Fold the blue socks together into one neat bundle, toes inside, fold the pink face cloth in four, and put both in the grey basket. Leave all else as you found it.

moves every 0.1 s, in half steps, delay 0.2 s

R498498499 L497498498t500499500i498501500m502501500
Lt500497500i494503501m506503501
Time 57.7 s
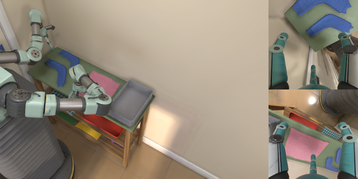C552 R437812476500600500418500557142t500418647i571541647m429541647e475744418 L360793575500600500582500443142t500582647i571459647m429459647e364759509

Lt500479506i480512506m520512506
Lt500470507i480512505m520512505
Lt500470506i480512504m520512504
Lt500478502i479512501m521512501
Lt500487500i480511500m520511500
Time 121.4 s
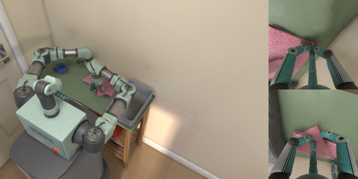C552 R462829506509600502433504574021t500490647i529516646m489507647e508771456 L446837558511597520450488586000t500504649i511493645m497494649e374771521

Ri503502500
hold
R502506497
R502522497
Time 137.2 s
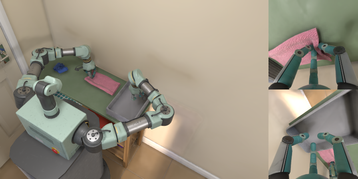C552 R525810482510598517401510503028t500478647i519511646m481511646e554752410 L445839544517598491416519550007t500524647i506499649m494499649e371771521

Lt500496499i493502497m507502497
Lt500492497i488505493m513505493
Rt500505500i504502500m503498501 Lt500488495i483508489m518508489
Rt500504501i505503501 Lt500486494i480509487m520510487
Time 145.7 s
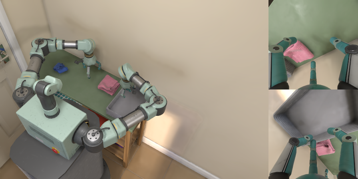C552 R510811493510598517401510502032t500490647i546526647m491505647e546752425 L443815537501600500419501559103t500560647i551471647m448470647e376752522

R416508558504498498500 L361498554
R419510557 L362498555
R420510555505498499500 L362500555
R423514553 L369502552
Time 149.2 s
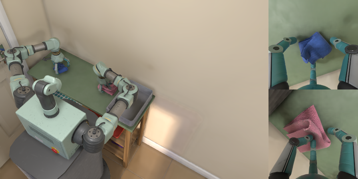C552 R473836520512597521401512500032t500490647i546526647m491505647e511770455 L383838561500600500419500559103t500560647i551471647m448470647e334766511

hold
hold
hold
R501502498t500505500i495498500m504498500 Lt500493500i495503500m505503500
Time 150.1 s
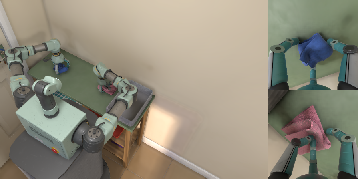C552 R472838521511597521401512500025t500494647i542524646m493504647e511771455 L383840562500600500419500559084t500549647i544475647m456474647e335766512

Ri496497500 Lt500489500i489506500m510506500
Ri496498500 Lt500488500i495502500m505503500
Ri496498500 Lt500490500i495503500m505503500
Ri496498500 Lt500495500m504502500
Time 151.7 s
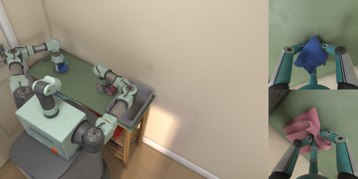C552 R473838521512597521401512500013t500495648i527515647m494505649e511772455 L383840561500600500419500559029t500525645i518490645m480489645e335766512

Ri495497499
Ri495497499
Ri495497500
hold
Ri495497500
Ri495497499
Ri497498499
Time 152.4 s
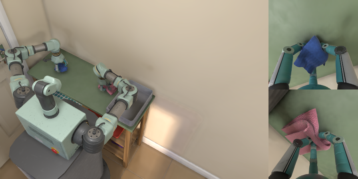C552 R473838521512597521401512500009t500495649i521513647m494505649e511772455 L383840561500600500419500559032t500526646i520489646m479488646e335766512

Rt500509495i492495496m511492493
Rt500513493i487492494m517489489
Rt500516491i485491493m519488487
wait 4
R501492498 L499486497
R502476501 L501474498
R505458507 L507458495
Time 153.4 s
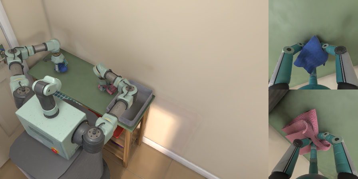C552 R473838521512597521401512500006t500496648i518512646m495505649e511772455 L383840561500600500419500559032t500526646i520489646m479488646e335766512

R511440513t500514492 L514444492
R518416522 L528426484
R524398530 L543410477
R530384529500502500500 L565408468
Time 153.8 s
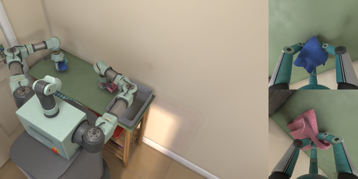C552 R474832522512597521401512500006t500496648i518512646m495505649e511768455 L384834561500600500419500559032t500526646i520489646m479488646e335764512

R533382523497502501500 L586414459
R537384512496502502500 L601426452
R539388504494500503500 L614436446
R548400493494502503500 L618446443
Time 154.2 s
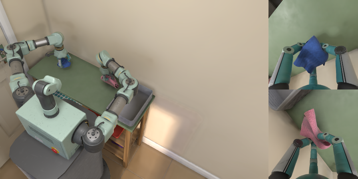C552 R478815527512597520401512501006t500496648i518512646m495505649e511757456 L394821557500600500419500559032t500526646i520489646m479488646e337758513

R556414484 L622456441
R572436472496502502500 L618468443
R586454459 L614478446
R598474450 L608486449
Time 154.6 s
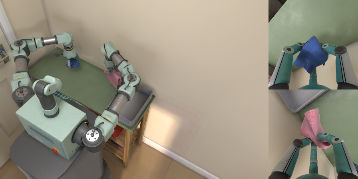C552 R485800527510598517401510501005t500497648i518511646m495505649e513746455 L413813548500600500419500559032t500526646i520489646m479488646e347753517

R604488444 L601492452
R605496442e576508440 L597494452
R605500442e574510436 L596496454
R603500441e569512436 L595496455
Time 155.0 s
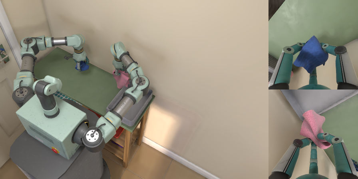C552 R500796520510598516400509502005t500497648i518511646m495505649e524743447 L430811541500600500419500559032t500526646i520489646m479488646e361750521

R603500441 L595496455
R599500444 L590498455
R589502450 L581498459
R562500464 L556498470
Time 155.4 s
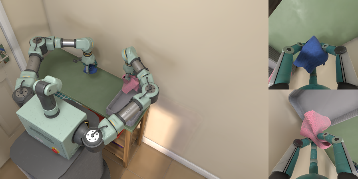C552 R517796511510598517400510502005t500497648i518511646m495505649e536744437 L445811534500600500419500559032t500526646i520489646m479488646e374749522

hold
R512498491 L510498494
hold
L498498499
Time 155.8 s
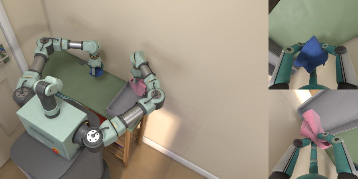C552 R527797506509598516400509502005t500497648i518511646m495505649e542744429 L454811530500600500419500559032t500526646i520489646m479488646e384748522

hold
hold
hold
R497496498
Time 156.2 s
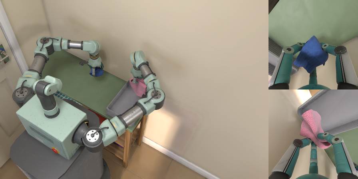C552 R527797506510598516400510501005t500497648i518511646m495505649e543744429 L454811530500600500419500559032t500526646i520489646m479488646e384748522

hold
hold
hold
hold
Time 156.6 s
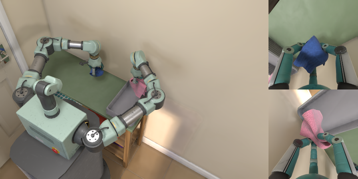C552 R527797506510598516400510502005t500497648i518511646m495505649e543744429 L454811530500600500419500559032t500526646i520489646m479488646e384748522

hold
R501526498
R501556498
R499586495500498500500
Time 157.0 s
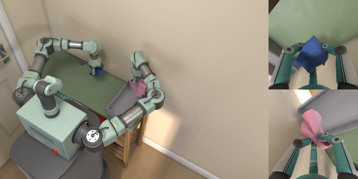C552 R527797506510598516400510502005t500497648i518511646m495505649e542744429 L454811530500600500419500559032t500526646i520489646m479488646e384748522

R494596490
R484586472503498499500
R472568452504500498500
R462554434
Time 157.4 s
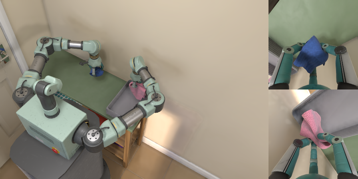C552 R527809505510598516400510501005t500497648i518512646m495505649e543751428 L454811530500600500419500559032t500526646i520489646m479488646e384748522

R457546427
R458548425
R458548425
R460550429499500502500
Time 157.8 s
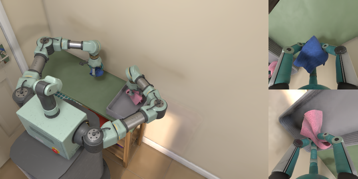C552 R521819496511598518401511501005t500497648i518512646m495505649e547758423 L454811530500600500419500559032t500526646i520489646m479488646e384748522

R460548433496500502500
R464544438494500503500
R467540444493500505500
R471534451491500504500
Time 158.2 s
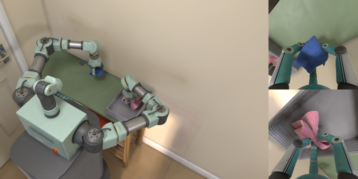C552 R515827485510598517401510501005t500497648i518512646m495505649e550763418 L454811530500600500419500559032t500526646i520489646m479488646e384748522

R474530457490500506500
R476524461490500506500
R479522465490500506500
R485514473
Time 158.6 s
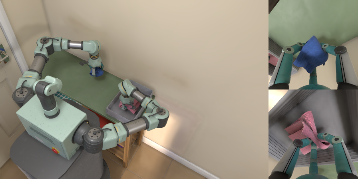C552 R511833477508599513400508501005t500497648i518512646m495506649e550767416 L454811530500600500419500559032t500526646i520489646m479488646e384748522

R491506483
hold
hold
hold
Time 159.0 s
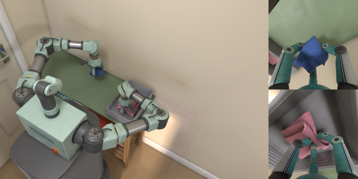C552 R509835473506599509400506501005t500497647i518512646m495506649e550769415 L454811530500600500419500559032t500526646i520489646m479488646e384748522

hold
Rt500496500i504501500m496500501
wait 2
Rt500496499i504502499m496501500
Ri504502500
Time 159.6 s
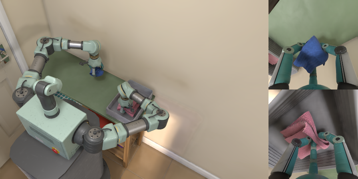C552 R508835473506599509400506501011t500493648i522513647m493505649e550769415 L454811530500600500419500559032t500526646i520489646m479488646e384748522

Rt500496499i504503500
Rt500496499i503502500m497501500
Rt500496499m497501500
Rt500496499
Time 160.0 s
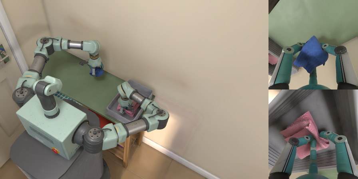C552 R508836473506599509400506500017t500490646i526515646m491505648e550769415 L454811530500600500419500559032t500526646i520489646m479488646e384748522

Rt500496499m497502500
Rt500496499m497502500
Rt500495500
Rt500493501m497502500
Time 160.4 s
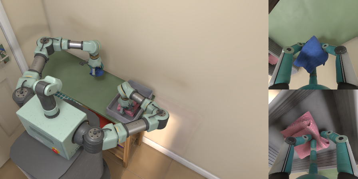C552 R508836473506599509400506500022t500485645i527516646m490506647e550769415 L454811530500600500419500559032t500526646i520489646m479488646e384748522

Rt500492502m497502500
Rt500492501
R498498499t500492501m497502500
R497500501t500493501m497502500
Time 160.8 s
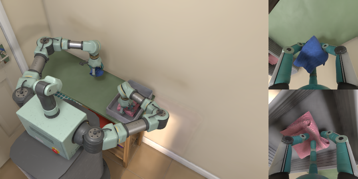C552 R509836473506599509400506500029t500478646i527516646m488507647e550769415 L454811530500600500419500559032t500526646i520489646m479488646e384748522

Rt500494501
Rm497502499
Rm497502499
hold
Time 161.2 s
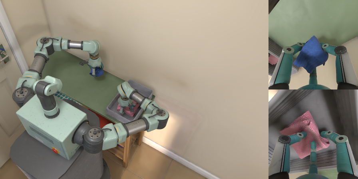C552 R508836473506599509400506500036t500470647i527516646m486508646e550770415 L454811530500600500419500559032t500526646i520489646m479488646e384748522

Rm496502500
Rm495502500
R499486497t500501500i499499500m488507502
R499468497m487507502
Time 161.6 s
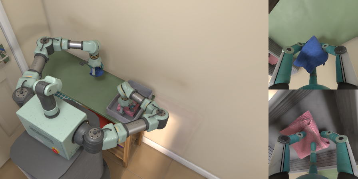C552 R508836473506599509400506500038t500469647i527516646m484510645e550770415 L454811530500600500419500559032t500526646i520489646m479488646e384748522

R499442497m488507502 L502498497
R499418497m497502500 L508496493
R507402492m502499500 L526496487
R521390484 L547496479501500498500
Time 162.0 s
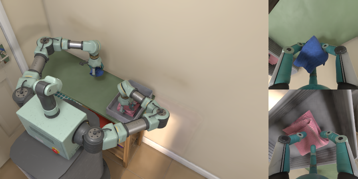C552 R508831473506599509400506501047t500470647i526515646m471517647e551767415 L455811530500600500419500559032t500526646i520489646m479488646e384748522

R545396466 L573498466503500495500
R571416444 L598498455506500490500
R595438428 L614498446507500483500
R607456418 L624496444508500482500
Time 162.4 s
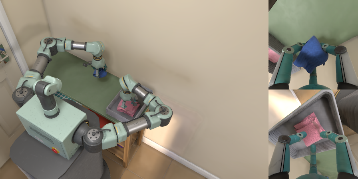C552 R512815471506599509400506500044t500470647i526515646m474515647e553758412 L462811527501600501419501559032t500526646i520489646m479488646e390748521

R611464416 L628496442508500482500
R610468418 L627496444508500482500
R602472423 L622498444507500483500
R592478433 L618500448505500487500
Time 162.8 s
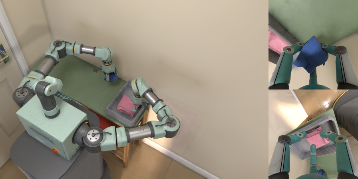C552 R529808458505599509400505500044t500470647i526515646m474515647e559752394 L482811518510599505420505559032t500526646i520489646m479488646e403749518

R577482443 L615502448503500490500
R566486450 L611504451
R558490455 L609508452
R553492459 L606514452
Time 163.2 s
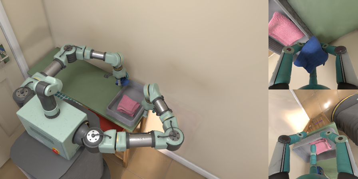C552 R544805448505599509400505500044t500470647i526515646m474515647e561751377 L502811510516598508420509559032t500526646i520489646m479488646e419751511

R547492462 L595526455
R541492468 L576540465
R534494473 L551554476
R525494480 L529566486
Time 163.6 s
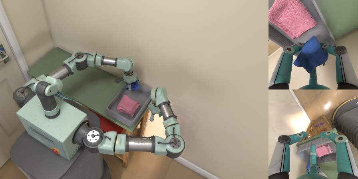C552 R553804441505599509400505500044t500470647i526515646m474515647e560751368 L519814503517598508420509559032t500526646i520489646m479488646e436754500

R519496483 L513572494
R514496487 L503576495
R511498488 L499574497
R510498490 L497572498
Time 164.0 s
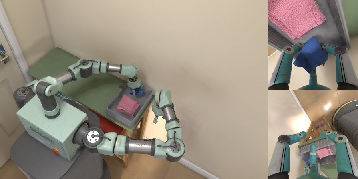C552 R557803438505599509400505500044t500470647i526515646m474515647e560751363 L524825501517598508420509559032t500526646i520489646m479488646e443761493

R508498491 L497560498
hold
hold
hold
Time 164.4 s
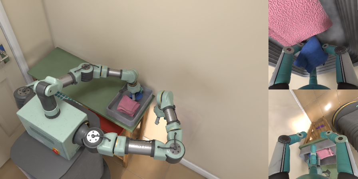C552 R559803437506599509400506500044t500470647i526515646m474515647e560751361 L525836501517598508420509560032t500526646i520489646m479488646e444769491

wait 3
R496496500 L494496499
L493496500
hold
hold
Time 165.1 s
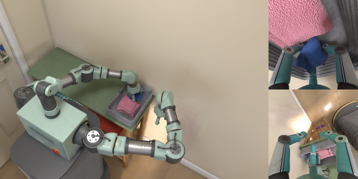C552 R560804437506599509400506500044t500470647i526515646m474515647e560751361 L525838501517598508420509560032t500526646i520489646m479488646e444770490

hold
hold
Lt500508501i504497500m495498500
Li505497501m495497501
Lt500508501i505497501m495497501
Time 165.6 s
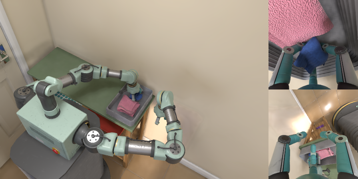C552 R559803437506599509400506500044t500470647i526515646m474515647e560751361 L524838501517598508420509560033t500526646i520488646m479488646e444770491

Lt500508500i505497501m495497501
Lt500507500i505497500m495497500
Lt500507500i505497500m495497500
Lt500508500i505497500m495497500
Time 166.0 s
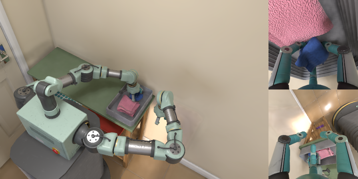C552 R559803437506599509400506500044t500470647i526515646m474515647e560751361 L524838501517598508420509559049t500537647i526485647m473484647e444770491

Lt500508499i505497500m495497500
Lt500507499i505497500m495497500
Li505497500m495497500
Li505497500m495497500
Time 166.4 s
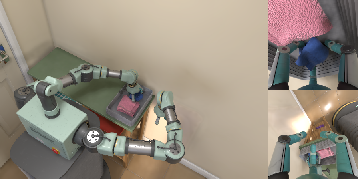C552 R559803437506599509400506500044t500470647i526515646m474515647e560751361 L524838501517598508420509560064t500546647i531482647m467481647e444770491

Li505497500m495497500
Li505497500m495497500
Li505497500m495497500
Li505497499
